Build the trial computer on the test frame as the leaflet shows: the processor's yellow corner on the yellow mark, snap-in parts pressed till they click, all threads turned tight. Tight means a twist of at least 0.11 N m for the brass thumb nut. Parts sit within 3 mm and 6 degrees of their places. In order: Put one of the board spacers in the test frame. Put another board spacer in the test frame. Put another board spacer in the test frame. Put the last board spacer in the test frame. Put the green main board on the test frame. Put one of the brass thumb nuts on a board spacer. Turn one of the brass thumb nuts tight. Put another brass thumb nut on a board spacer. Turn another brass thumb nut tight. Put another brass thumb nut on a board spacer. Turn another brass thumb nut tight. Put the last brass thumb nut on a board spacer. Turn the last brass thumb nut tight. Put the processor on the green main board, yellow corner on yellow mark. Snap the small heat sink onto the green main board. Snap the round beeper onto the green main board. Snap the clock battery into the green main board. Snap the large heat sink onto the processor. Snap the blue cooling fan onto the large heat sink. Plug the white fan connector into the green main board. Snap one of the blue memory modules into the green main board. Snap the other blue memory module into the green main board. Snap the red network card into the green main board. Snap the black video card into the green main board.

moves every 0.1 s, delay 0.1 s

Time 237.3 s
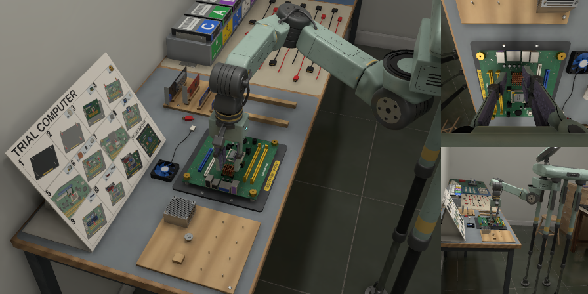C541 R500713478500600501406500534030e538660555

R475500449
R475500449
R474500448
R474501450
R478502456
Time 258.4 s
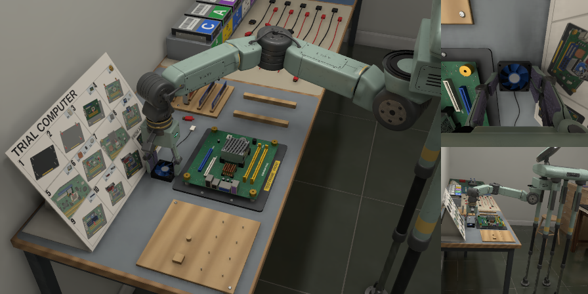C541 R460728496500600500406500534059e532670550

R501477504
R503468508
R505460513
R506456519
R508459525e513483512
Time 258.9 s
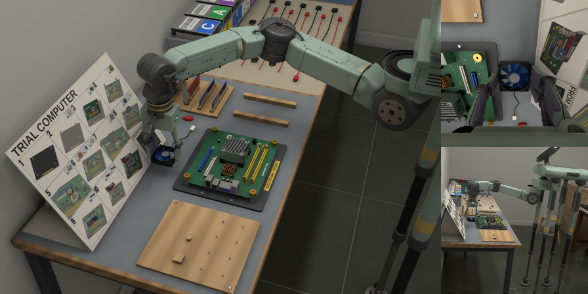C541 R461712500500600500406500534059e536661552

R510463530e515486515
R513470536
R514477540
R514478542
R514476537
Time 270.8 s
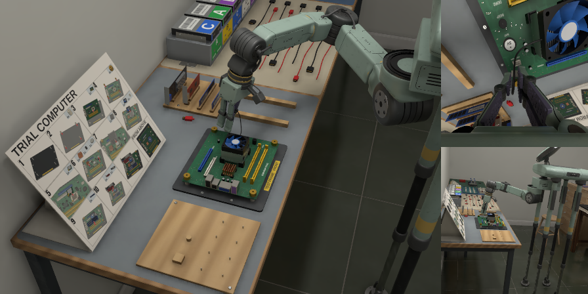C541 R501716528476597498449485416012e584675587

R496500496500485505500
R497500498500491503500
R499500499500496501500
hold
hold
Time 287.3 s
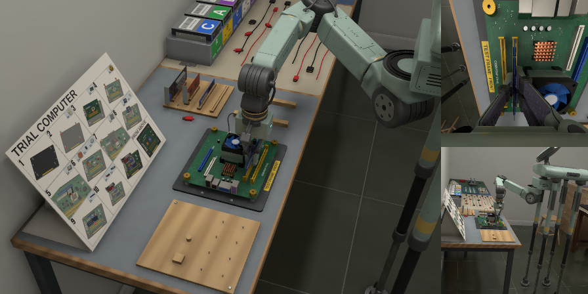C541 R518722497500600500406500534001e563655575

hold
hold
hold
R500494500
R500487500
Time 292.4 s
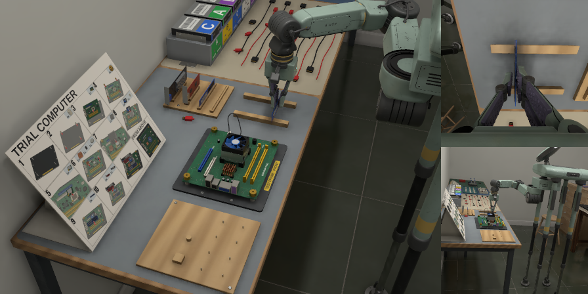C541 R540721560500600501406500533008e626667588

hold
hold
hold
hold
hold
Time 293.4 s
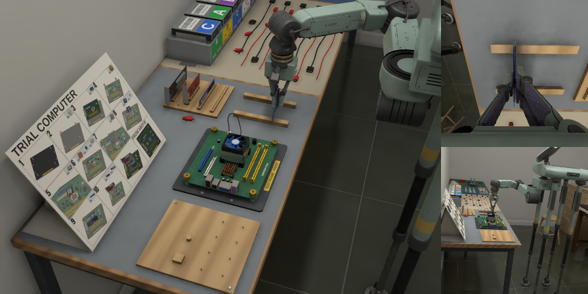C541 R540720560500600500406500533003e626667588

R498474495
R496467489
R492471478
R488481466
R485490456499501499500
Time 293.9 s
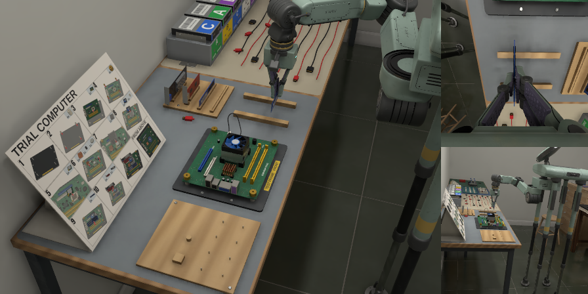C541 R537707551500600501406499533003e619658588

R484497451
R483500450
R483501449
R482500449
R483500449
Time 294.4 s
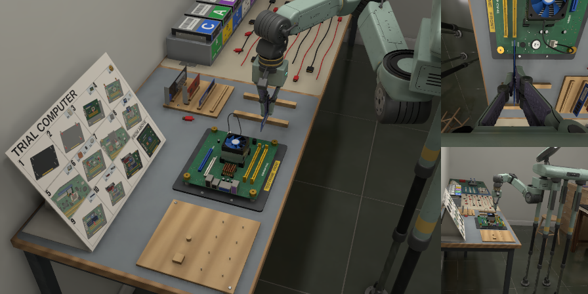C541 R528706525501600500406501534003e595650585

R482500449
R483500450e449496482
R484501455e450507483
R487504462e458509484
R491510474
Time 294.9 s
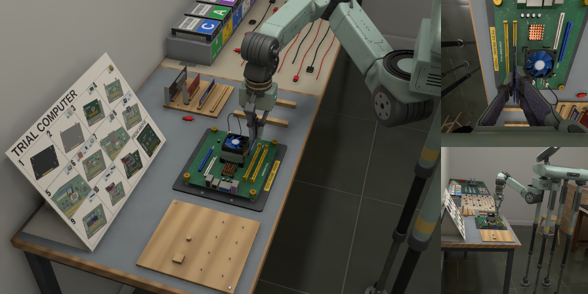C541 R519706501501600500406501534003e569649576

R495516485
R498516494
R499512499
R500506500
R501502501
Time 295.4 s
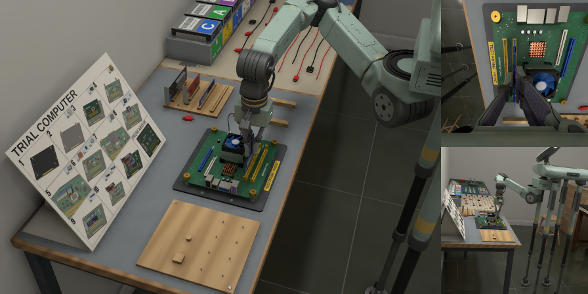C541 R518713497501600499406501534003e564651575

hold
hold
R499503500
R499505500501500501500
R500507500
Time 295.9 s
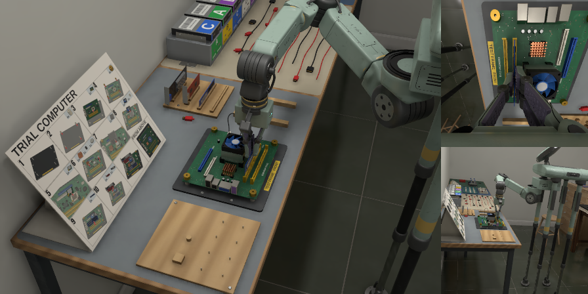C541 R518714497500600500406500534003e564651575

R500506500
hold
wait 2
R500501500
hold
R501502501
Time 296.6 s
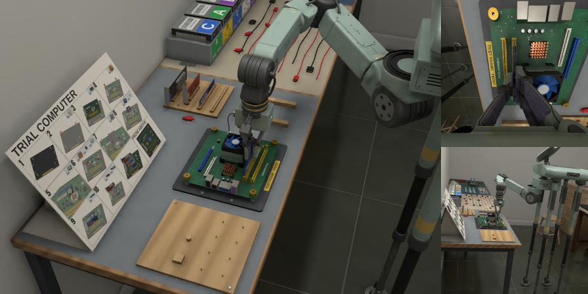C541 R518716497500600500406500534003e564652575

R501504501
R501506501
R501508501500500499500
R501510501
R501511501
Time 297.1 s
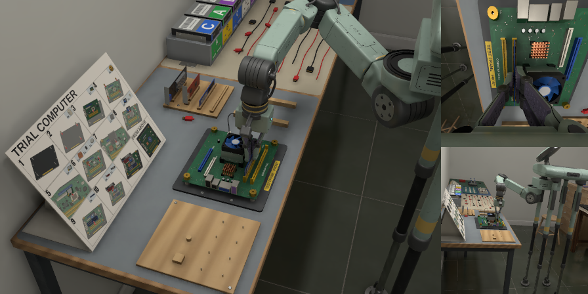C541 R518717497500600500406500534003e564652575

hold
hold
R500509501
R500511501
R500512501
R501513501
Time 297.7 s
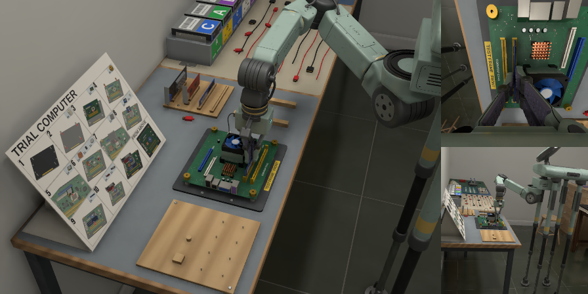C541 R518719497500600500406500534003e563653575

hold
hold
R501505501
R501500501
R501499501
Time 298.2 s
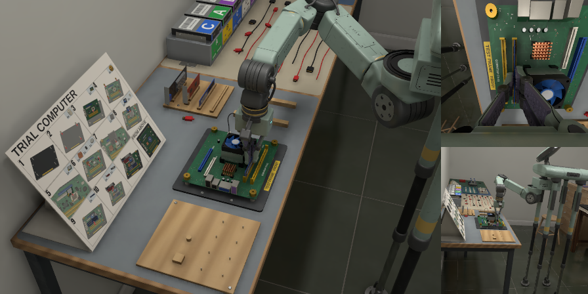C541 R518719497500600500406500534003e564653575

hold
hold
R501500501500500500510
R501501501500500500503
hold
hold
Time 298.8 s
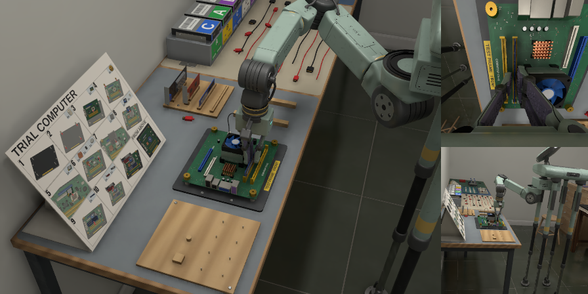C541 R518719497500600500406500534009e564653575

hold
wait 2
R500495500
R500489500
R500479500
R500471500
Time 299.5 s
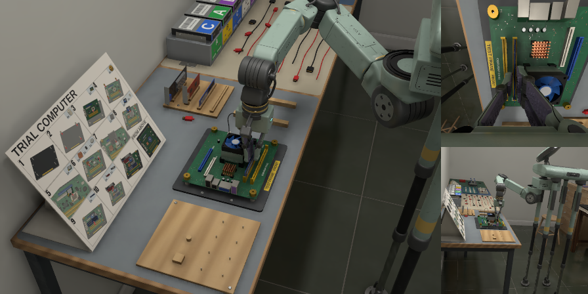C541 R518716497500600500406500534008e564652575

R499465500
R499464501500500500508
R497470507
R494478514
R490488523
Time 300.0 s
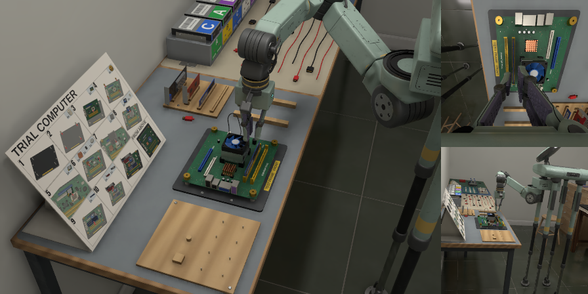C541 R517698500500600500406500534016e568645574

R487496531
R485500538
R483501542
R483500542
R483500543
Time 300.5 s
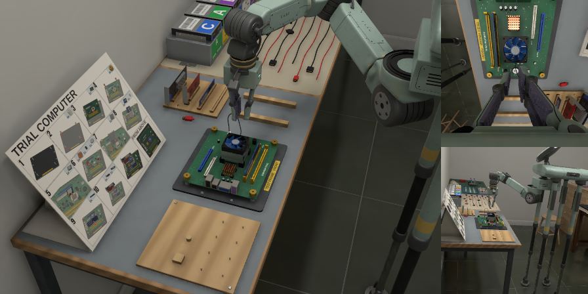C541 R509697520500600499406500534016e576650580

R484500541
R483501543
R482501542
R482501543
R483502543
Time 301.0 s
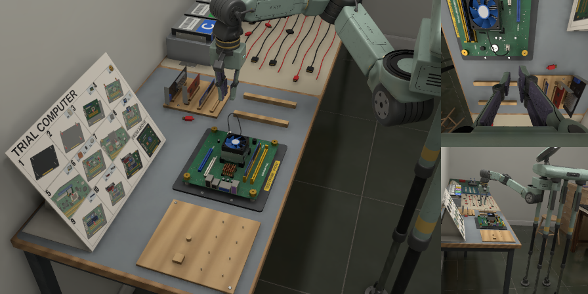C541 R500697542500600499406500534016e579654583

R483506542501499500500
R483514542
R483521541
R482528542
R482532541
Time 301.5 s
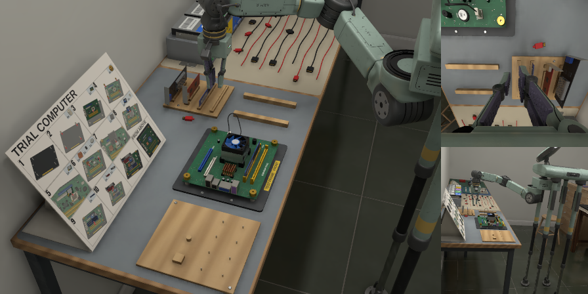C541 R492706565501600500406501533016e578660584

R485530536
R488525530
R491517521
R494511512
R497505505
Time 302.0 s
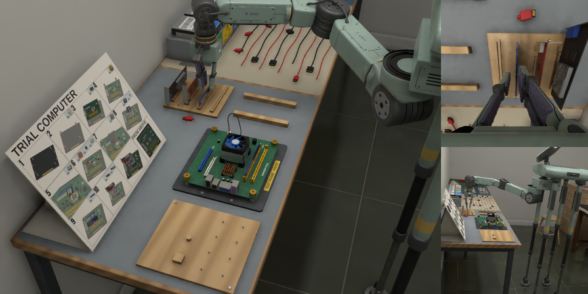C541 R486717579501600500406501533016e576666584

hold
hold
hold
hold
R500505501
R500509501
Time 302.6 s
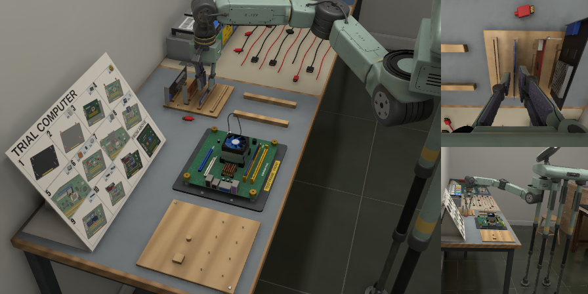C541 R486718580500600500406500533016e576667584

R500512501499501500500
R500511501
R500507501
hold
hold
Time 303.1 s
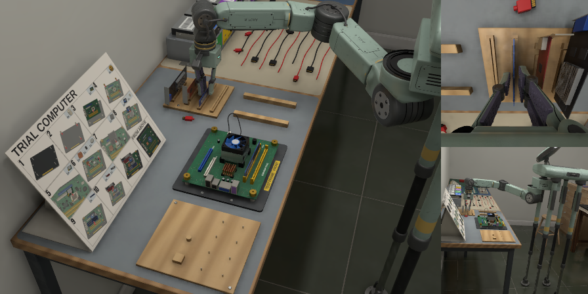C541 R486723580500600499406500534016e576669584

R500500500500500500484
hold
hold
hold
hold
hold
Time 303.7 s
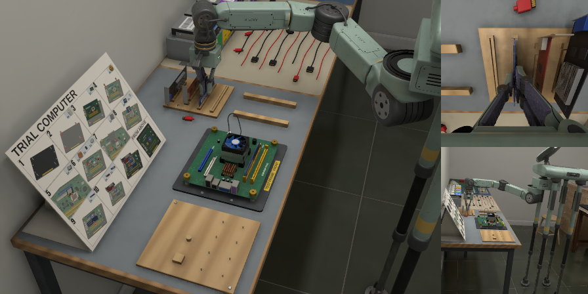C541 R486723580500600499406500534004e576669584

hold
hold
hold
hold
R500494500
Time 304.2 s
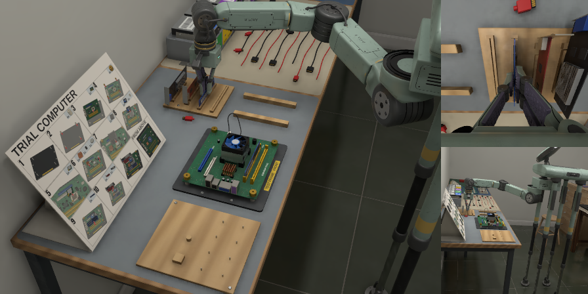C541 R486723580500600499406500534003e576669584

R500487500
R500476499
R501467497
R504462490
R508459482
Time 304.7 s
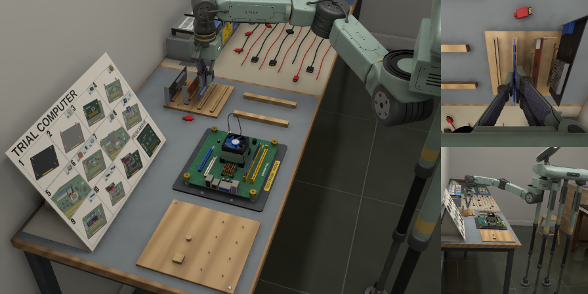C541 R486711579500600499406500534003e576662583

R513461471
R517464462
R520474457
R520485457
R520494456
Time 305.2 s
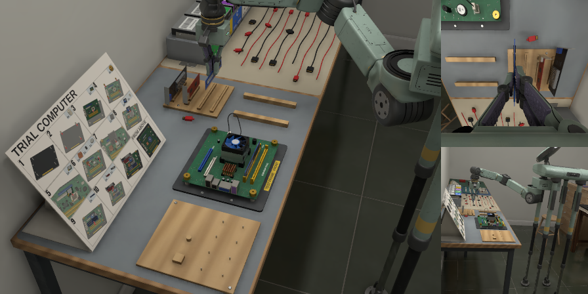C541 R494694561500600500406500534003e580653583

R520498455500500500500
R520501455
R519501455
R520501455
R520500456
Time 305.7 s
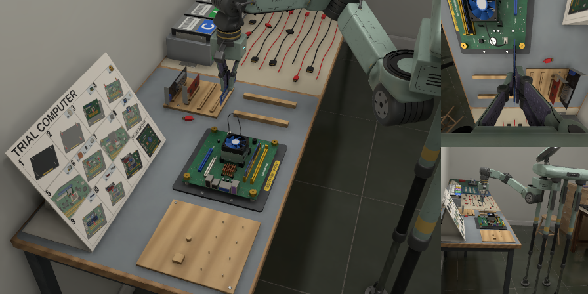C541 R504693537499600501406499534003e581650582

R520500455
R520501455
R519501455
R519500456
R519501456
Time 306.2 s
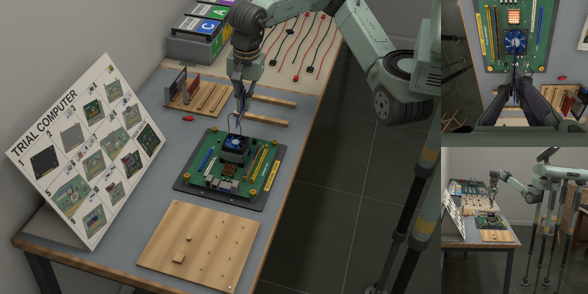C541 R515693514499600501406499534003e576644578

R518503459
R515510467e481503492
R511518476e478519497
R506526487e482524500
R503532494
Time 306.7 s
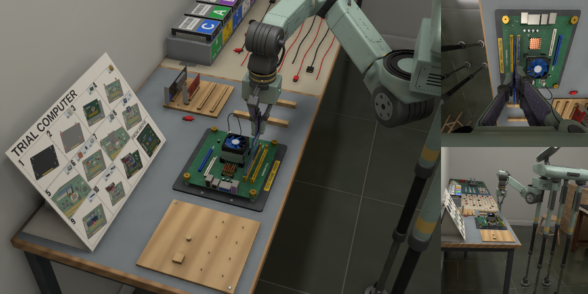C541 R522699496500600500406500534003e566648575

R501531498
R500527499
R500519500
R500511500
R500505501
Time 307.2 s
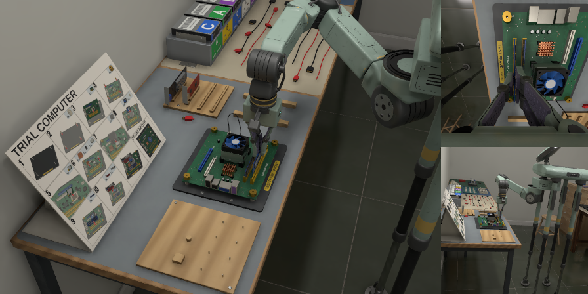C541 R523712495500600500406500534003e565653576

hold
R500500500
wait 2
R500502500
R500505500
R500507500
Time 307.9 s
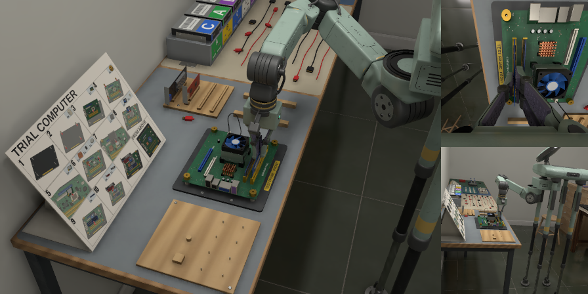C541 R523714495500600500406500534003e564654576

R500506500
R500504500
hold
R500503500500499499500
hold
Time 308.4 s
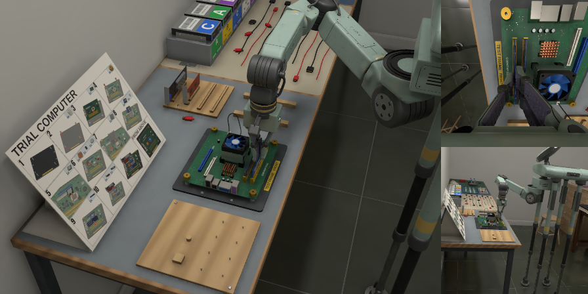C541 R523716495500600500406500534003e564655576

hold
R500502500500500500500
R500504500
R500507500500501501500
R500508500
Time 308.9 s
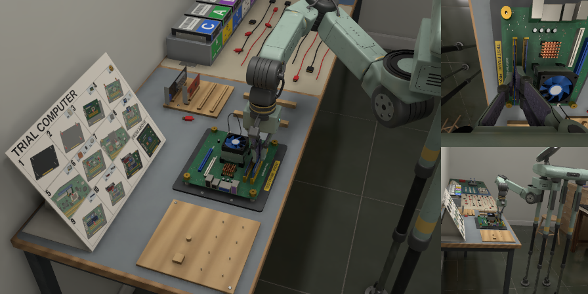C541 R523717495500600500406500533003e564655576

R500510500500500500500
R500514500
R500515500
R500514499
R500514499
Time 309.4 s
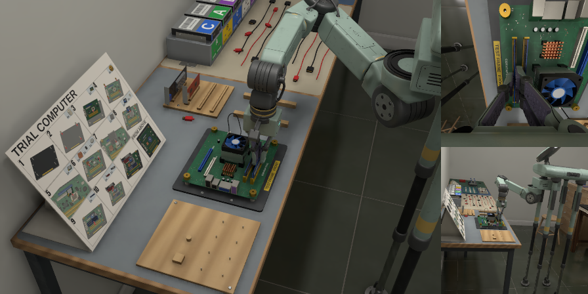C541 R523719495499600500406499534003e564656576

hold
hold
R500505500
R500500499
R500499499
hold
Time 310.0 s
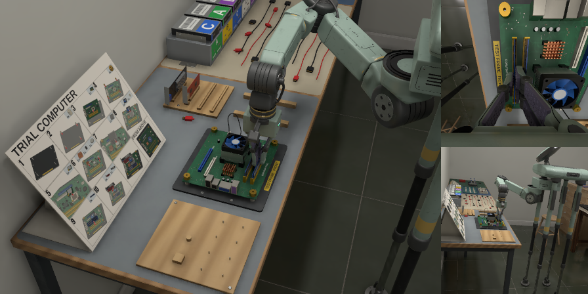C541 R523719495500600500406500534003e564656576

hold
R500500499500500500510
R500501499500500500503
hold
hold
hold
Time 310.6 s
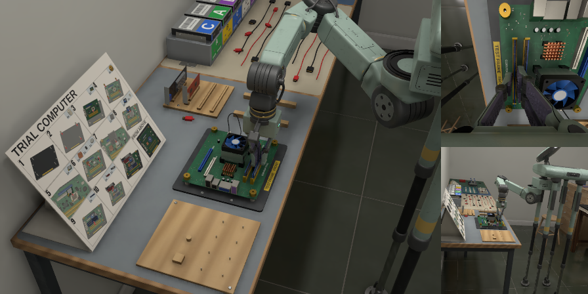C541 R523720495500600500406500534008e564656576

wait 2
R500494500
R500486500
R500474500
R499465501
R497461505
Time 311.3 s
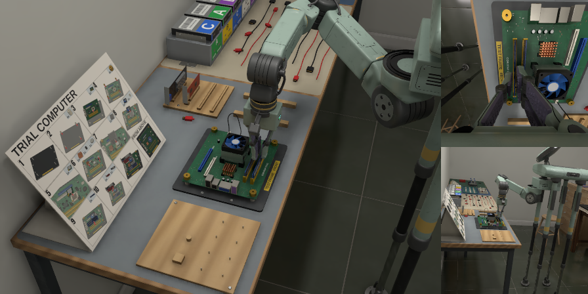C541 R523709495499600500406499534008e565652575

R494464512500500499508
R488473522
R482484532
R478494540
R476499543
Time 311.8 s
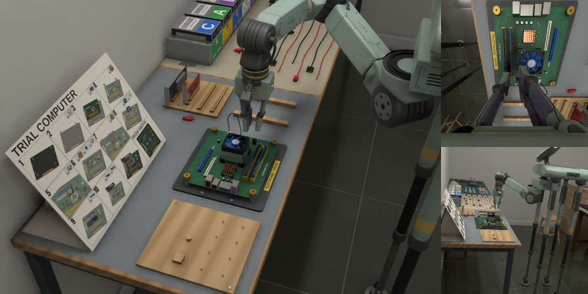C541 R516697508500600500406500534016e571650578

R475501545
R474501546
R475500546
R475500546
R474501546e504498501
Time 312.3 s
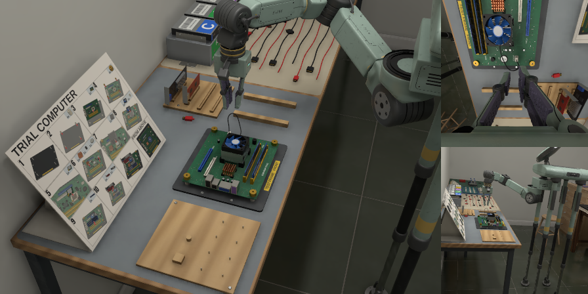C541 R503697533501600499406501534016e576655582

R474501545e503490498
R474500546e501492498
R474500546
R475502545
R474506545
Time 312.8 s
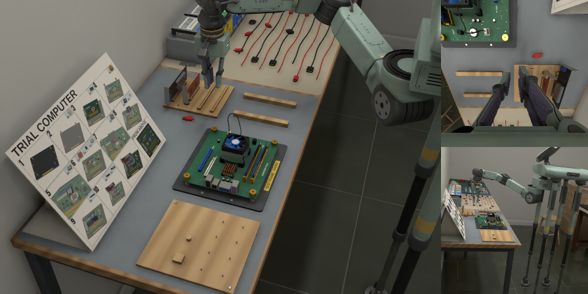C541 R490698557501600499406501534016e575654581

R474513545
R474521545
R476527541
R479528535
R485523525
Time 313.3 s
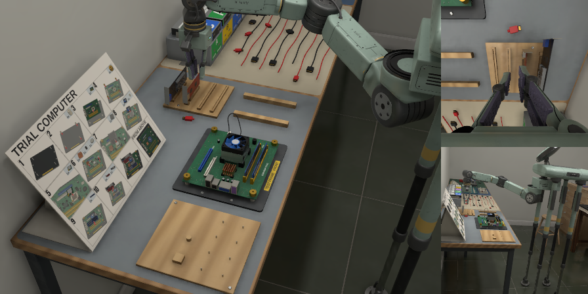C541 R478708579501600499406501534016e567661579

R490515516
R495507507
hold
hold
hold
R500504500
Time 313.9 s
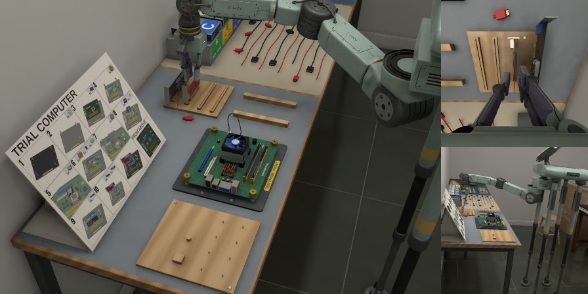C541 R475712584500600500406500534016e565663578

R499509500
R499512500
R500511500
R500507500
R500503500
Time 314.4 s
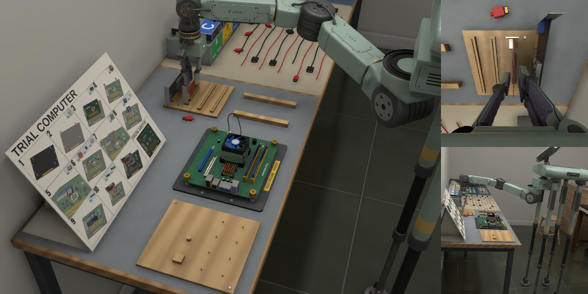C541 R475717584500600500406500534016e565665579

hold
R500500500500500500484
hold
hold
hold
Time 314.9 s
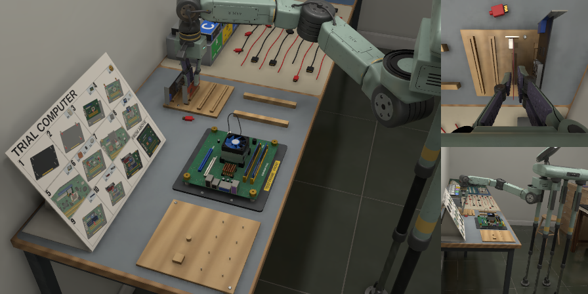C541 R475717584500600500406500534004e565665579

hold
hold
R500493500
R500485499
R500477497
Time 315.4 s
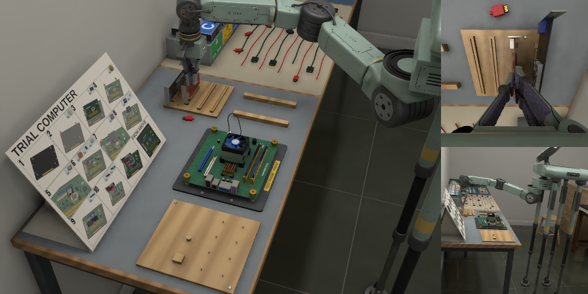C541 R475715584500600500406500534000e565664578

R501475493
R503483483
R505493471
R508498458
R509499451
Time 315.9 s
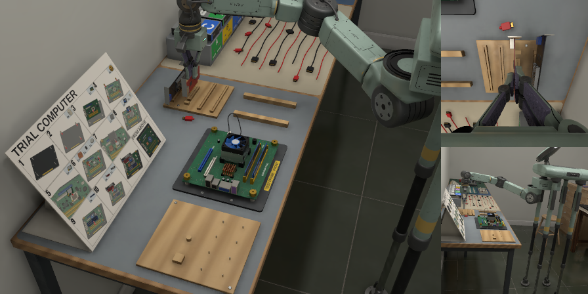C541 R476707576500600501406500534000e565660578

R510500447
R510501446
R510500445499500500500
R510500446
R510500446
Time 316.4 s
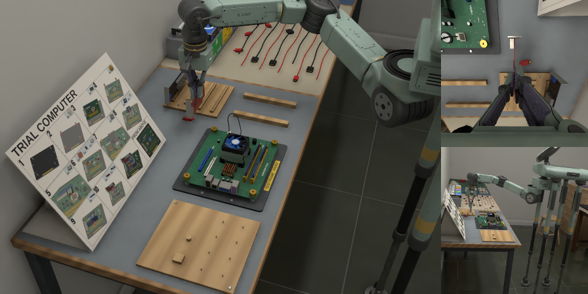C541 R481707546500600501406499534000e565657577

R509500445
R509499446
R510500446
R510500446
R509500448
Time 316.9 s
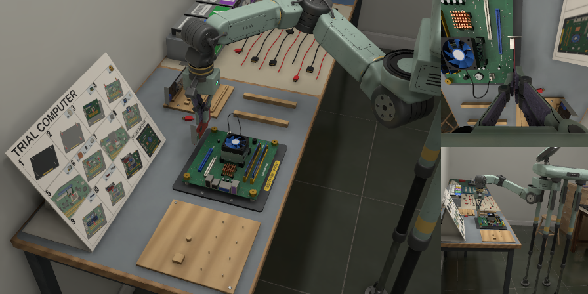C541 R486707517500600501406500534000e557655571

R509500449
R508500456
R506500467
R503500480
R501500492
